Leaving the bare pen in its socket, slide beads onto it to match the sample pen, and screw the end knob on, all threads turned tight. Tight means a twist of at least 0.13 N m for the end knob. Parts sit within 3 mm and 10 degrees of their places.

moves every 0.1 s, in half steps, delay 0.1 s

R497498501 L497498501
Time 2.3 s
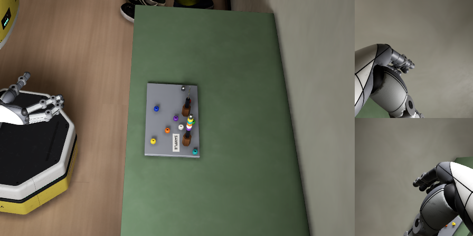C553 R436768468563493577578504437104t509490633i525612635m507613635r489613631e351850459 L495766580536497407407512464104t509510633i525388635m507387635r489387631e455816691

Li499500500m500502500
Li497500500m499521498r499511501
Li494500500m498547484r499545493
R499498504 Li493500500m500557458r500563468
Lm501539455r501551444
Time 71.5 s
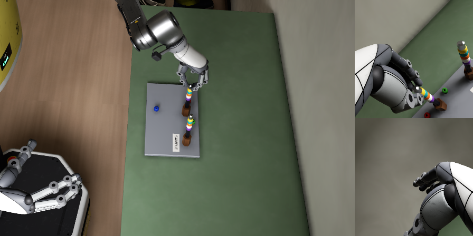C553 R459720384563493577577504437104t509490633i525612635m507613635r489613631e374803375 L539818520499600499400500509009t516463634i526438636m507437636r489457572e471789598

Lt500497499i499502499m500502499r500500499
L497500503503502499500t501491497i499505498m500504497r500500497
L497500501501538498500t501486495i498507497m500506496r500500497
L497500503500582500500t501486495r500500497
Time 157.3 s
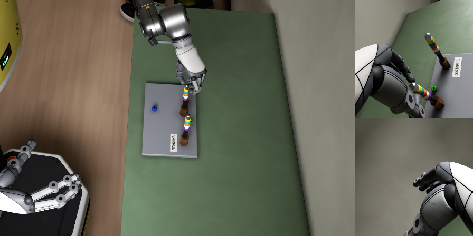C553 R459720384563493577577504437104t509490633i525612635m507613635r489613631e374803375 L536822520499600500423499564012t516469622i518429623m507453580r489457571e473769614

L496498501501396498500
L496498499501396496500
L498500499501400496500
L498500499503430499500
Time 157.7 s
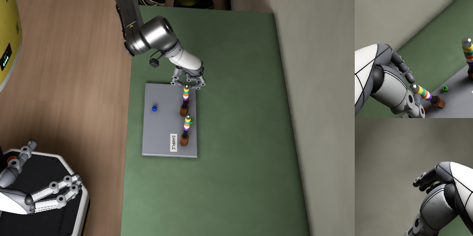C553 R459720384563493577577504437104t509490633i525612635m507613635r489613631e374803375 L536822520500600498400500496012t516469622i518429623m507453580r489457571e472786599

hold
hold
L497498503503498499500
L497498503
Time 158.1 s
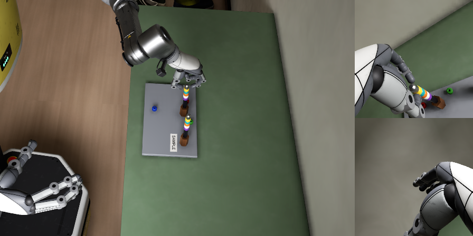C553 R459720384563493577577504437104t509490633i525612635m507613635r489613631e374803375 L536822520500600500402500483012t516469622i518429623m507453580r489457571e473788595

L497498501500500500500
hold
hold
hold
Li500501500
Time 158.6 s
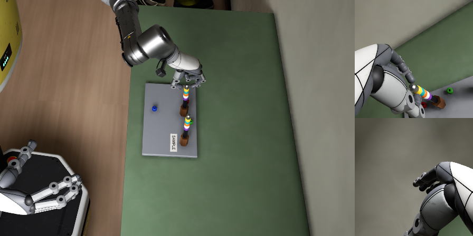C553 R459720384563493577577504437104t509490633i525612635m507613635r489613631e374803375 L536822520500600500402500482012t516469622i518429624m507453580r489457571e473788595

L499498502t501496500i501504500
Li501505500
Lt501496500i501505500
Lt501496500i500505500
Lt501496500i500505500
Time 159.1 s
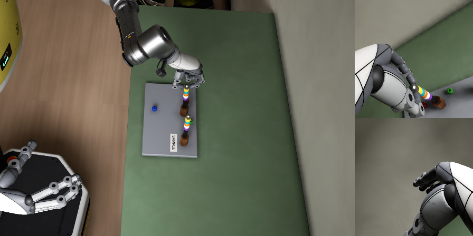C553 R459720383563493577577504437104t509490633i525612635m507613635r489613631e374803375 L536822520500600500402500482004t517464622i519435624m507453580r489457571e473788595

Lt500496500i500505500
Lt500493498i501508496r500500499
Lt502482492i504518489m500500497r500500497
Lt503472486i506526481
Lt503472486i506526482m500500497r500500497
Lt503472486i506527481m500500497r500500497
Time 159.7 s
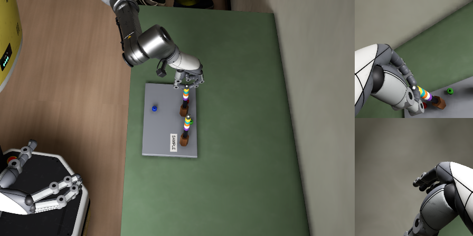C553 R459720384563493577577504437104t509490633i525612635m507613635r489613631e374803375 L536822520500600500402500482000t518461621i519437623m507453577r489457568e473788595

Lt503473487i506527482m500500497r500500497
Lt502478491i505522487m500500497r500500497
Lt501484494i503518491m500500497r500499497
Lt501488496i503514493m500500497r500499497
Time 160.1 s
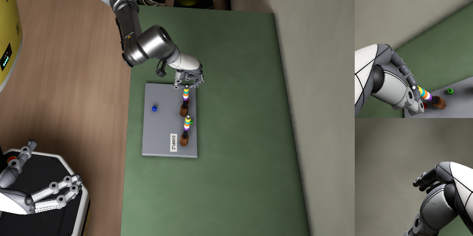C553 R459720384563493577577504437104t509490633i525612635m507613635r489613631e374803375 L536822520501600500402501482000t518461622i520437624m507452573r489456564e473788595

L497500501499512502500t501487495i502515492m500500497r500499497
L497500501499528502500t501484493i500519489m500500497
L499498504500524500500t502482492i502520488m500499497r500499498
L497498503500512500500t502480491i503523486r500498499
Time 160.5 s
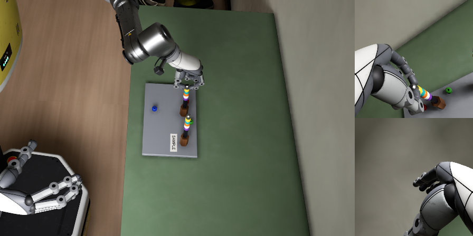C553 R459720383563493577577504437104t509490633i525612635m507613635r489613631e374803375 L536822520500600500400500494000t518460622i521437624m507452569r489455561e473787597

Lt502478490i503524484
Lt502477489i505525483
Lt503474488i506528481
Lt502478490i505524484m500500499
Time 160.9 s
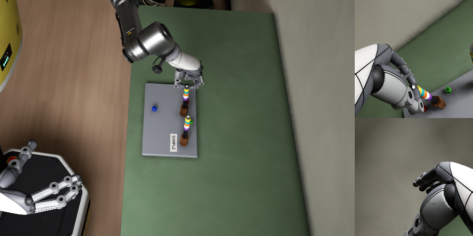C553 R459720383563493577577504437104t509490633i525612635m507613635r489613631e374803375 L536822520501600500400501496000t518460622i519436624m507451568r489453560e472786599

Lt501484493i503520488m500499498r499499499
L499498504499510502500t501489496i503515492
L499498504499526502500t501489496m499500500e500478525
L497498503498524499500t501489496m500500501
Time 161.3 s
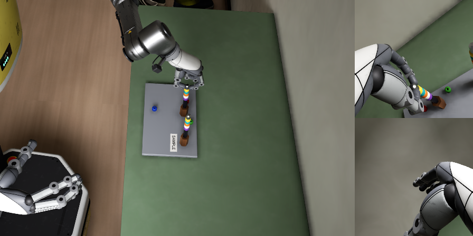C553 R459720383563493577577504437104t509490633i525612635m507613635r489613631e374803375 L536822520500600500400500501001t518461622i521437624m507451566r489452559e472786599

L497498503498512499500t501487495i502517491r500501501
Lt501488495i501516491m500500501
Lt501489495
Lt502486494i500517490
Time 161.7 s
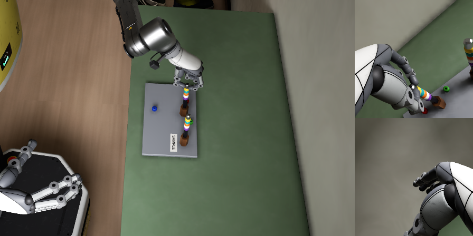C553 R459720384563493577577504437104t509490633i525612635m507613635r489613631e374803375 L536822520501600500400501510001t518461622i519437624m507451567r489453560e472783603

Lt502483493i504518489
L497500501500506500500t502482493i504519489
L497500501500514500500t502482492i503520488
L499498504500514500500t503479491i505522486
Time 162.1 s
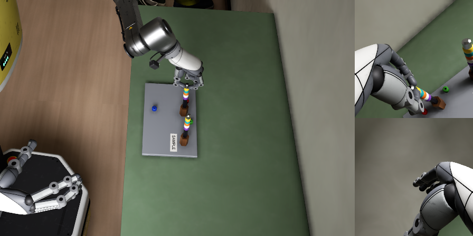C553 R459720384563493577577504437104t509490633i525612635m507613635r489613631e374803375 L536822520501600500401501513001t518461622i519437624m507451567r489453560e472783603

L499498504t503478490i505524485
Lt503475488i505526482
Lt503473487i506527481
Lt504473486i507528480
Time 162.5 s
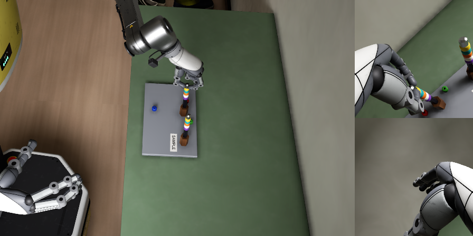C553 R459720384563493577577504437104t509490633i525612635m507613635r489613631e374803375 L536822520501600500402501518000t518461622i519437624m507451567r489453560e472782604

L497500503499506502500t503473486
L499500502500514500500t503473486
L499498502500514500500t503473486
Lt503473486
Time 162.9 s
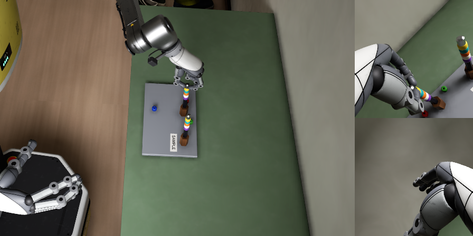C553 R459720384563493577577504437104t509490633i525612635m507613635r489613631e374803375 L536822520500600500403500524000t518461622i519437624m507451567r489453560e472781606

Lt503473486
Lt503473486
Lt503473486
L497500503500506500500t503473486
L499500504500516500500t503473486
L499498504500516500500t503473486
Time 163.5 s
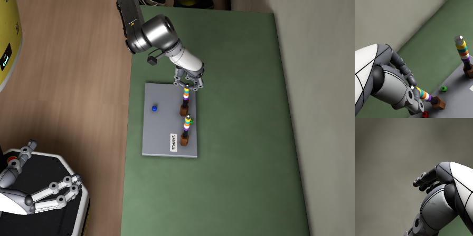C553 R459720383563492577577504437104t509490633i525612635m507613635r489613631e374803375 L536822520501600500404500528000t518461622i519437624m507451567r489453560e471780607

Lt503473487
Lt503473487
Lt503473487
Lt503474487i506527481
Lt501487495i503514492
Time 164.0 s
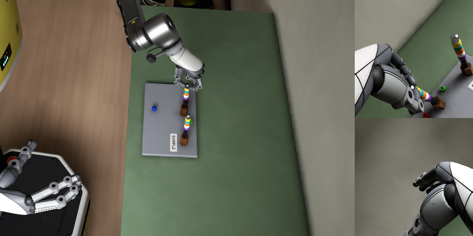C553 R459720383563492577577504437104t509490633i525612635m507613635r489613631e374803375 L536822520501600500405500533000t518460622i519437624m507451567r489453560e471779607

Lt500501500i500501500
Li500499500
Lt500501500
Lt500501500i500499500
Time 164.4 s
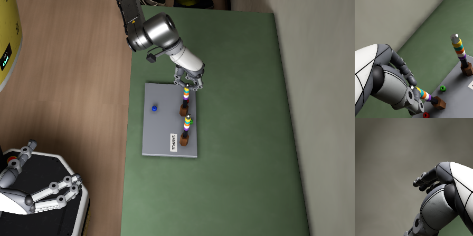C553 R459720384563493577577504437104t509490633i525612635m507613635r489613631e374803375 L536822520500600500406500533002t518462622i519435624m507451567r489453560e471779608

Lt500502500i500499500
Lt499506500i499494500m500500501r500501501
Lt499507500i499492499m500501506r500502505
Lt499505500i499495499r500501506
Li500499499m500500506r501501506
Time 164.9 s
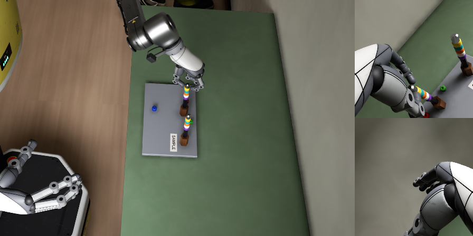C553 R459720384563493577577504437104t509490633i525612635m507613635r489613631e374803375 L536822520500600500406500533010t517467622i518430624m507451570r489455562e471779608

Li500501500m500500506r501501506
Lm500501505
Lm500501504
Lr500500501
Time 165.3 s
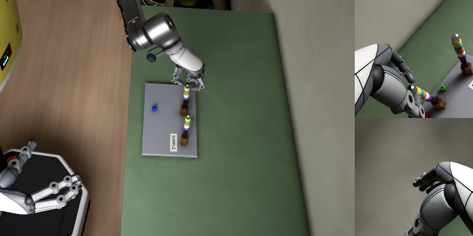C553 R459720384563493577577504437104t509490633i525612635m507613635r489613631e374803375 L536822520500600500406500533012t516469622i518429624m507452578r490456570e471779608

hold
L499500504m500500501
L499500508
L501500509497514501500
L500498506497536501500
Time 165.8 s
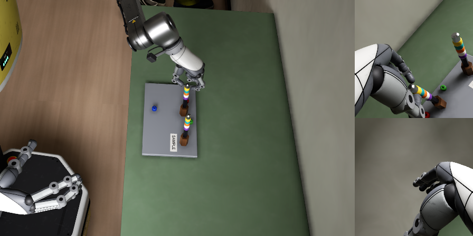C553 R459720384563493577577504437104t509490633i525612635m507613635r489613631e374803375 L536822521500600500406500534012t516469622i518429624m507453580r490456571e471779608

L501496504498538499500
hold
L498498499498506499500
hold
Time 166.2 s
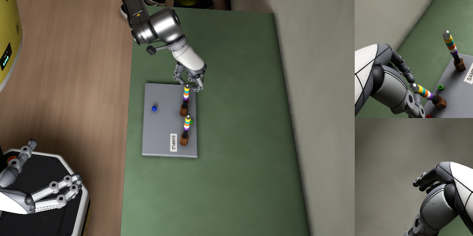C553 R459720384563493577577504437104t509490633i525612635m507613635r489613631e374803375 L537822521500600499414500551012t516469622i518429624m507453580r490456571e471774612

L497498501
L497498501500500500500
hold
L498498499t500498500i500502500
Lt501495500i501505500
Li501505500
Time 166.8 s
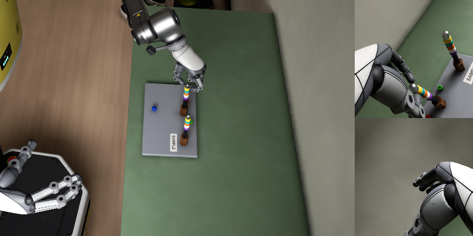C553 R459720384563493577577504437104t509490633i525612635m507613635r489613631e374803375 L537822521500600499414500551012t516469622i518429624m507453580r490456571e471774612

Lt501495500i501505500
Lt501495500i500505500
Lt501495500i500505500
Lt500499500i500501499
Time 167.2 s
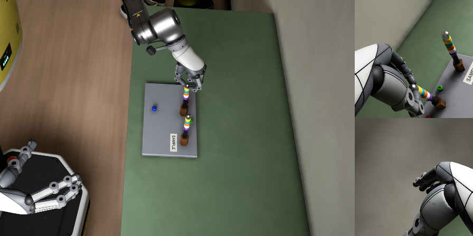C553 R459720384563493577577504437104t509490633i525612635m507613635r489613631e374803375 L537822521500600499414500551002t517463622i519435624m507453580r490456571e471774612

Lt501488495i502513493m500500498r500500499
Lt503477489i505522486m500500496r500500497
Lt503471485i506527482
Lt503471485m500500497r500500497
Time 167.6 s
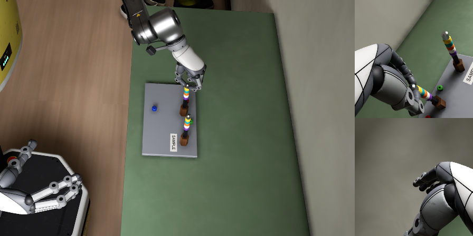C553 R459720384563493577577504437104t509490633i525612635m507613635r489613631e374803375 L537822521500600499414500551001t518462622i519436623m507453578r490456570e471774612

Lt503472486i505526484m500500497r500500497
Lt502478490i504521488m500500497r500500497
Lt502483493i503516492m500500497r500500497
Lt501486494i502514493m500500497r500499497
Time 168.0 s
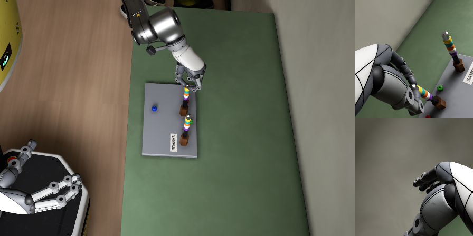C553 R459720384563493577577504437104t509490633i525612635m507613635r489613631e374803375 L537822521500600499414500551001t518462623i520436624m507453574r490456566e471774612

Lt501486494m500500497r500499497
Lt501484493i500515492m500500497r500499497
Lt501484493m500499497
Lt501486494i502514493r499499499
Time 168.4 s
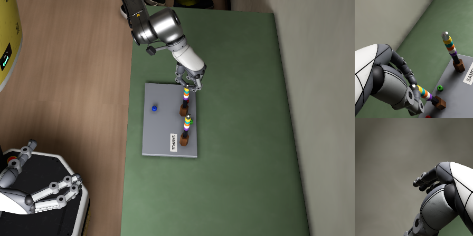C553 R459720384563493577577504437104t509490633i525612635m507613635r489613631e374803375 L537822521500600499414500551001t518462623i519436624m507453569r490455561e471774612

Lt502486494m500499499r499498499
L497498501500510500500t502486494e507484504
L497498501500526500500t502485494
L499498504500526500500t502484493i503515492
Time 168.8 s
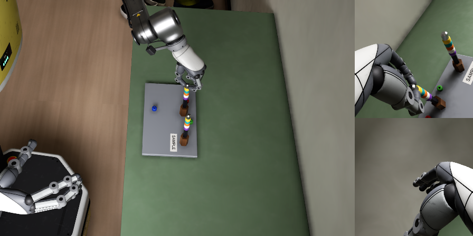C553 R459720384563493577577504437104t509490633i525612635m507613635r489613631e374803375 L536822520500600499416500554002t518462622i519436624m507452568r489453560e471773612

Lt502481492i504518491
Lt502482492i504517491m500499499
L499498502500500500500t501486494i503514493
Lt501486494
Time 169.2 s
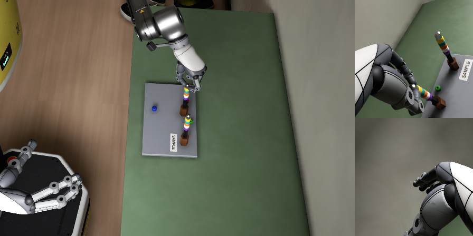C553 R459720384563493577577504437104t509490633i525612635m507613635r489613631e374803375 L537822521500600500422500563001t518461622i521436624m507451568r489453560e472770614

Lt501485494i496515492
Lt502484493i501517491
Lt503480491i504520488m500501501
Lt502480491i502521487
